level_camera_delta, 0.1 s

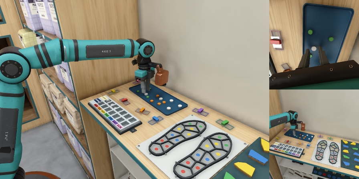R 25 487 933, 0 100 0, 63 0 77, 27. Camera 523, -3 46 89, 100 7 0

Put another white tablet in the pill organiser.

R500511500
